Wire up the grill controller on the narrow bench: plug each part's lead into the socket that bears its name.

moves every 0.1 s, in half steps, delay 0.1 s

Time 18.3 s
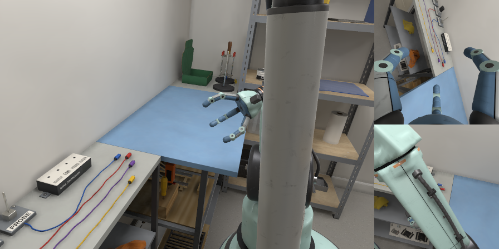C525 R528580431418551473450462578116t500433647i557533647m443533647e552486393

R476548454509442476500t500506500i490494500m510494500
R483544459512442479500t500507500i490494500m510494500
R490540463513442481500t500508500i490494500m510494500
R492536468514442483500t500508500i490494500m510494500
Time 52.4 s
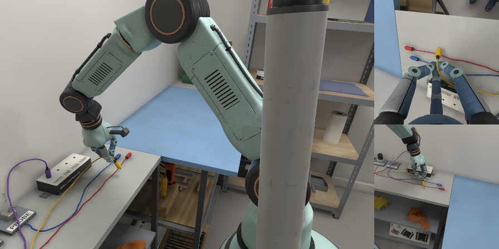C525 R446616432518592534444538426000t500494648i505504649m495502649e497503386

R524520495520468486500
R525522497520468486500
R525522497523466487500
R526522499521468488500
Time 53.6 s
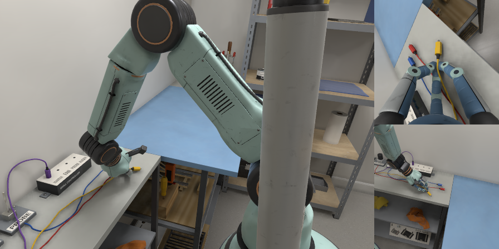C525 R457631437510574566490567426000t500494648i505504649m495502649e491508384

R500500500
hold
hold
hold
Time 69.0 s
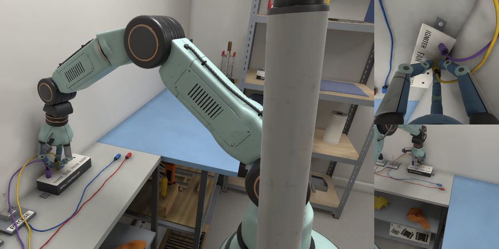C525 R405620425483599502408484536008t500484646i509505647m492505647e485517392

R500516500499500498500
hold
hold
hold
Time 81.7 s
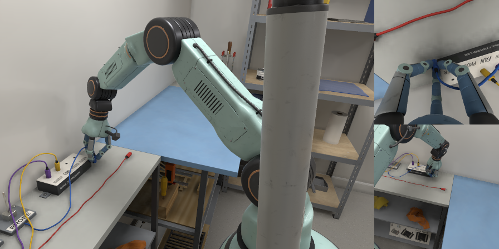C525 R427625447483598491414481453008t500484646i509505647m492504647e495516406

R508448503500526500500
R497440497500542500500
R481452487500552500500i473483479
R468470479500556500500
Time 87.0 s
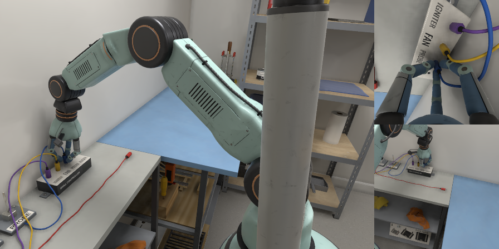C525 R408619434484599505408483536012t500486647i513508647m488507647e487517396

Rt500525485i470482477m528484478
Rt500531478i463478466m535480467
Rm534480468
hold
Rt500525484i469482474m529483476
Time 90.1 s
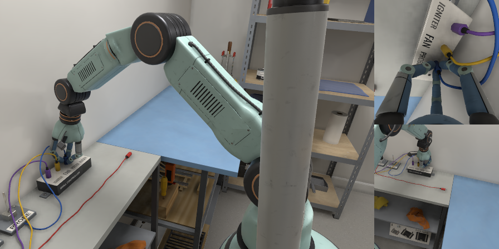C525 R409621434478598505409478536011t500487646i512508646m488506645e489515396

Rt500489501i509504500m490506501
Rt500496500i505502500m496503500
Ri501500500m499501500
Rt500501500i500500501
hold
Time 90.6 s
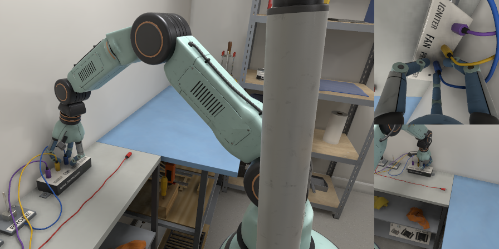C525 R409621434478598505409478536031t500477646i520512647m480512646e489515396

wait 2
R506478499t500503499i496498498m503498499
R513454499t500512495i484491492m514491493
R524434500503494497500t500504499i494497498m505497498
R535430504507484490500t500511496i486492493m514492493
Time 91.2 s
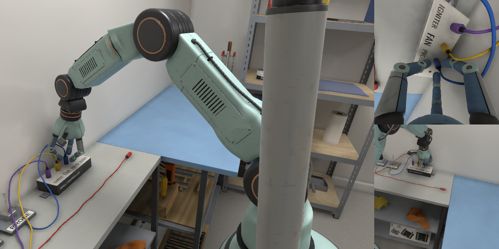C525 R411614434479598505409478535014t500484644i512507643m487507643e493510394

R547456511510470480500t500499501i500500501m500500501
R552490518513458472500t500507497i491495496m509495496
R551504520517452470500t500492504i510506506m491506506
R553508520519450469500
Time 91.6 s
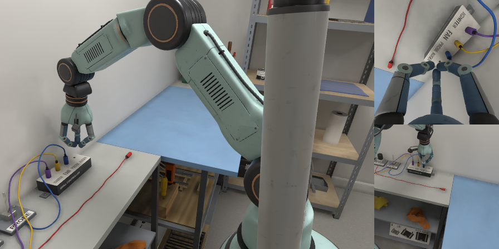C525 R420607436490599509402488514004t500487643i507504641m492504641e496507393

R553510520519452469500
R549512519518454467500m496502501
R545516521518452467500i502501500
R541518521519452469500
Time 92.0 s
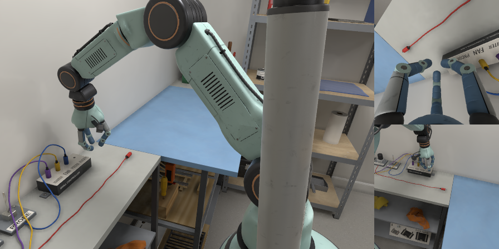C525 R432609441507597522403512478023t500480647i516510647m484510647e496506391

R538518520519452469500
R535520519519452469500
R531522519517452470500
R531524519519450469500
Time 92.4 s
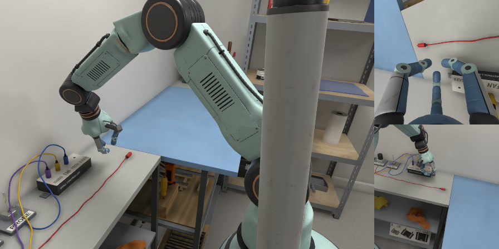C525 R441613446517590539423537448024t500480647i517510647m483510646e495506390

R529524520519452469500
R528526518519452469500
R526524519518454472500
R525522517515460475500
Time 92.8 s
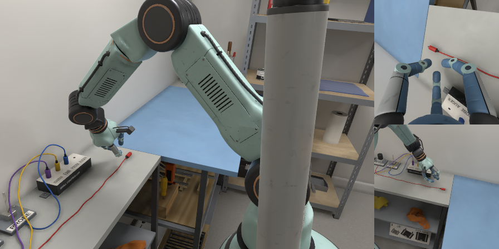C525 R448618451519579558457560432024t500480647i517510647m483510646e493508389

R519518513511470482500
R513512509509480487500
R506506504506490493500
hold
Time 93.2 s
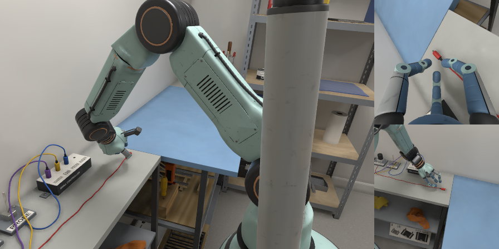C525 R452621454515571569485571431024t500480647i517510647m483510646e492509389

R500500500500500500500
hold
R502502504
R505514520500504500500
R506526537500506500500
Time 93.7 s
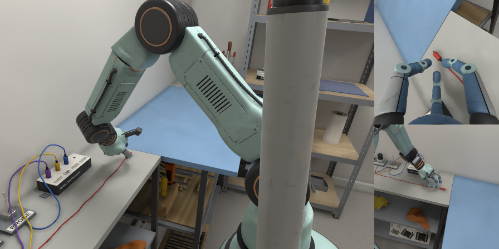C525 R452622454515570569485571431024t500480647i517510647m483510646e492509390

R506534546500508500500
R506538546500508500500
R506534532
R503524516
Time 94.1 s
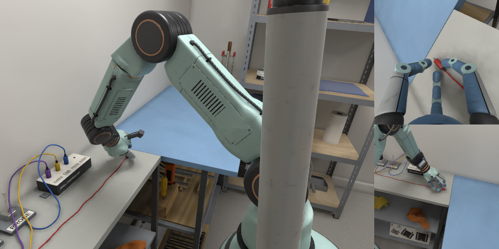C525 R454630464519571568481571432024t500480647i517510647m483510646e488517397

R503512505
hold
R500502500
hold
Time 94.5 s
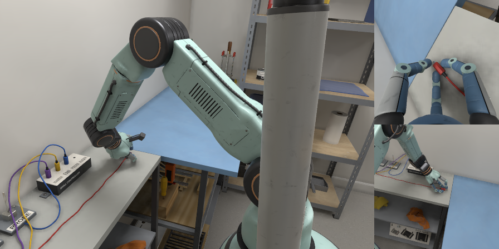C525 R454632465519570568481571432023t500480647i517509646m483509646e488518397

Rt500503500i491496501m509496501
Rm510496501
Rm507497501
Ri495501500m505501500
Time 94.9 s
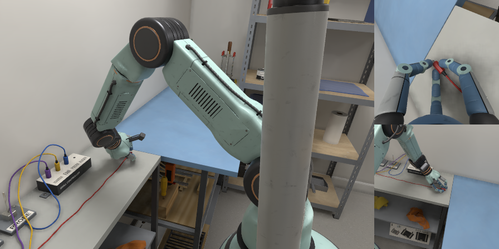C525 R454632465519570568481571432015t500482647i514506648m487505648e488518397

Rm505502499
Ri495502499
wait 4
R500482500498502501500
R497464499494504505500
R488466492482510513500
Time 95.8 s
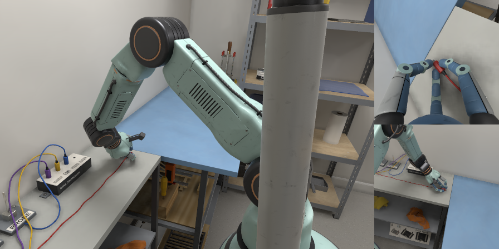C525 R454629465519571568480570432016t500483647i514507649m487507649e490515397

R481476487472518522500
R475482485466524527500
R473484484461526529500
R473486484460524532500
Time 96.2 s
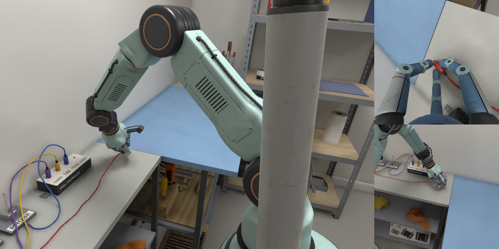C525 R450625462515584552463553424016t500483647i514507649m487507649e494511397

R473488484460524532500
R475490485460526532500
R475490483460526532500
R475492483461524529500
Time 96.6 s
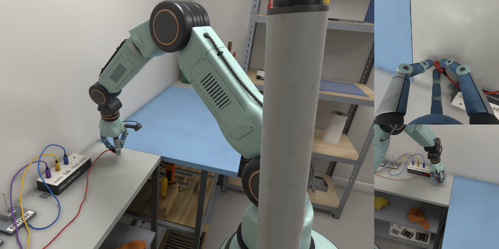C525 R444622458500597523439518423016t500483647i514508649m487507649e498509401

R475498483459524530500
R475506485458526533500
R480512485460526532500
R482518484462524528500
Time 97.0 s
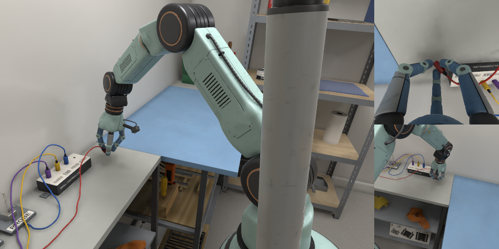C525 R437622453476597493425477438016t500483647i514508649m487507649e502511408

R483520486465520525500
R487518491474516521500
R493512494484510514500
R497506495492506506500
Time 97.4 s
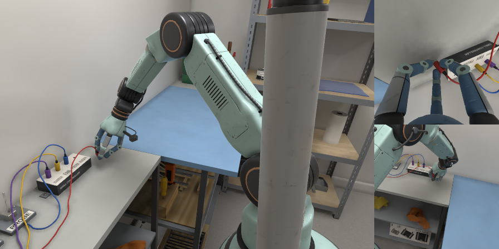C525 R433625451458588478424453456016t500483647i514508649m487507649e502515413

R499502498496502502500
hold
hold
R497500499
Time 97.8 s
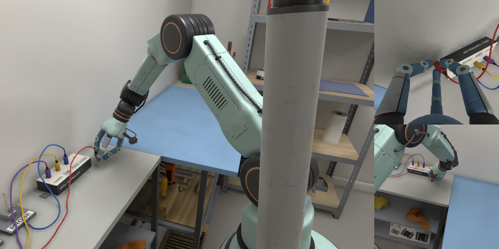C525 R432626450456587476424450458016t500483647i514508649m487507649e502515414

R494500496501500497500
R489502494504500494500
R486502493505500491500
R485502491509500485500
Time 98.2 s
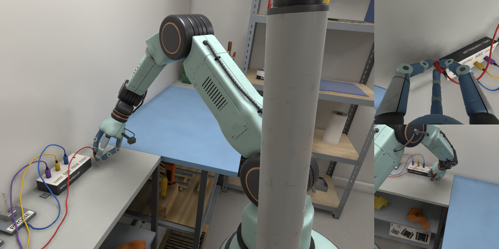C525 R431626450459588478422453458016t500483647i514508649m487507649e501516412

R485502491512500479500
R483502492514500474500
R483500492514500474500
R485500491512500479500
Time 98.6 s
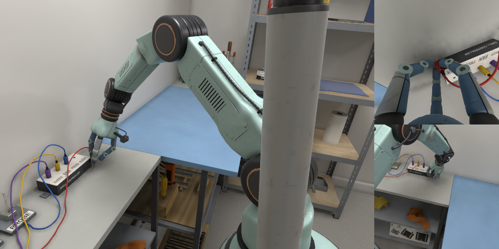C525 R428626448472595484417468455016t500483647i514507649m487507649e497516409

R485500491509500485500
R489500494505500491500
R492500497i496500499
Rt500501499
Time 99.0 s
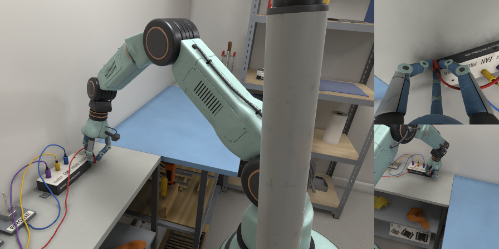C525 R426626447484598491414481453013t500482647i512506649m489506648e493518406

Rt500502498m502502500
Rt500503498i497502500
Rt500504498m502503500
hold
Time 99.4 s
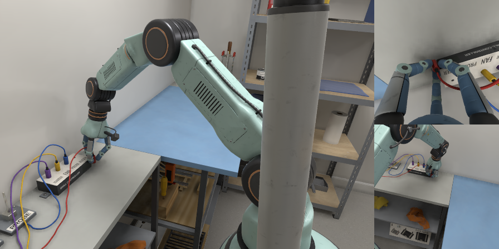C525 R426626447484598491414481453013t500482646i512506649m489506648e493518406

R497500497t500505499
Rt500503499i490495495m509495496
R497500499t500511495i479489487m519490488
Rt500519490i471485479m527485480
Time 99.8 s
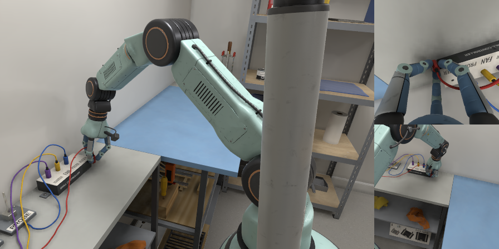C525 R426626447484598491414481453012t500483647i511505649m490505648e493518406

R503500501t500521488i470485477m529486478
R505498502m528486479
R506498504i471485478m527486479
R507496506
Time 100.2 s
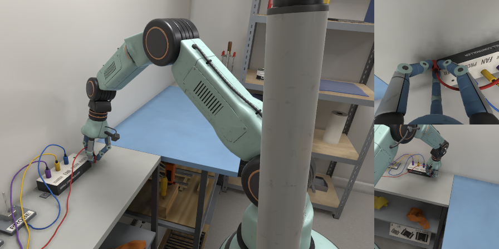C525 R426626447484598491414481453008t500483646i509504648m492504647e493518406

R511482506500504500500i472484478m527485479
R514462507500512500500
R508446503500528500500
R496440500500544500500
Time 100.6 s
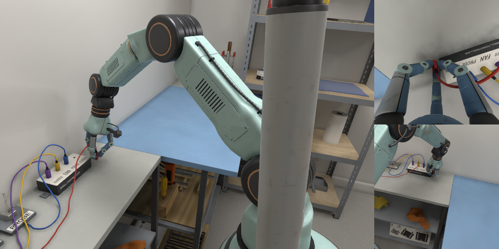C525 R429620448483598492411481459008t500484646i509505648m492505647e497513405

R484454499500552500500
R473472499500554500500
R464490499500554500500
R459498497500556500500
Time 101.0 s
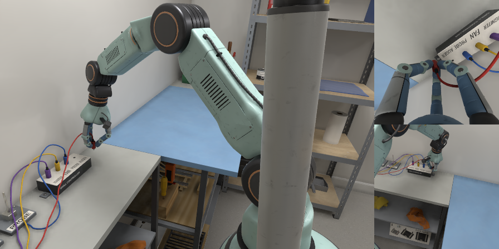C525 R424612448481598499402481496008t500484646i509505648m492505647e497511401

R459502497500552500500
R463502495500546500500
R469506495500532500500
R474506492501516502500
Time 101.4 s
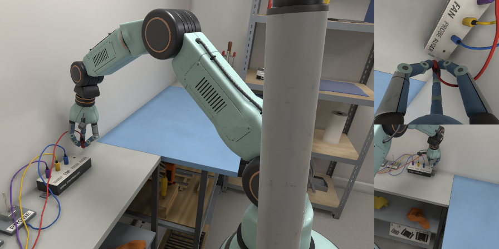C525 R417612448482598505406482529008t500484646i509505648m492505647e493514400

R487504495501506502500
hold
R500500500
hold
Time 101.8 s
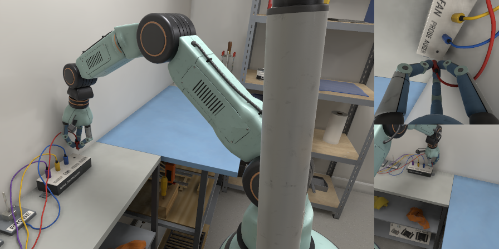C525 R413613447482598507409481536008t500484646i509505648m492505647e491515400

R497502497
R489510490493500499500
R484516483487500500500
R486520489491500500500
R496520495
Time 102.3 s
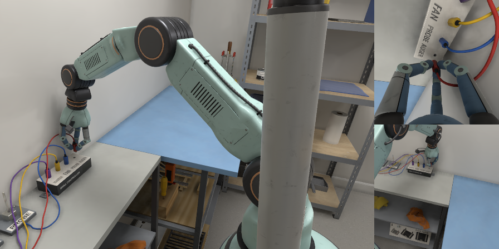C525 R411615445482598502408483536008t500484646i509505648m492505647e489518401

R499514498
R500508500
R499504498
R500502496
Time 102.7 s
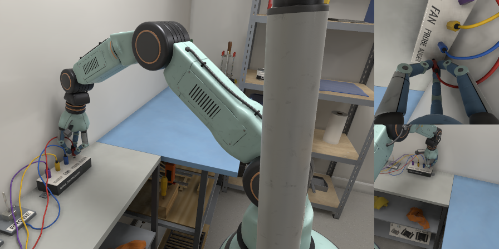C525 R411618444483598501408483537008t500484646i509505648m492505647e488520401

R499502494
hold
R500502500
R502502504
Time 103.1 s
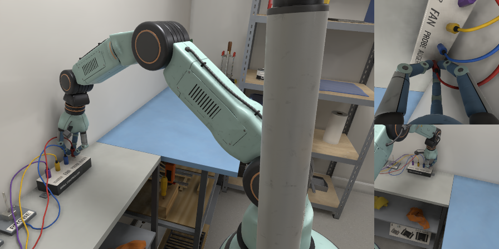C525 R410618443483598501408483537008t500484646i509505648m492505647e488520401

R503504505
hold
R500506500
R499508498
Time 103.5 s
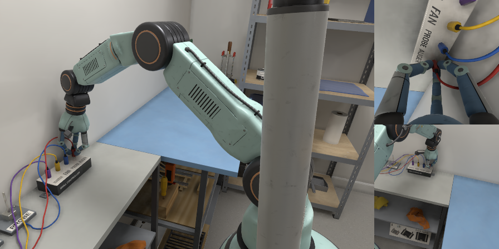C525 R411619444482598501408483537008t500484646i509505648m492505647e488520401

hold
hold
R499510498
R499514498
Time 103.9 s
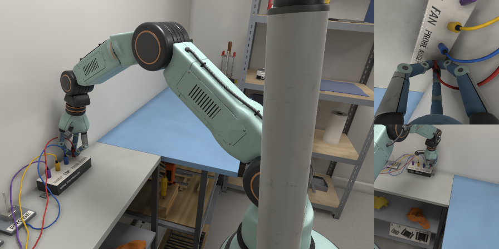C525 R411619444482598501408483537008t500484645i509505648m492505647e488520401

R500516500
R500516500
hold
hold
